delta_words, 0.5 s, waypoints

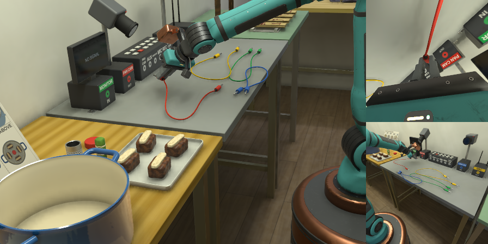R -105 520 1566, -63 67 41, -74 -35 -57, 12. Camera 1439, -2 41 91, 100 6 0

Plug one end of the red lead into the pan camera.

R left 54 down 6 away 18 tipnear 6 ccw 28 tipleft 6 close 12
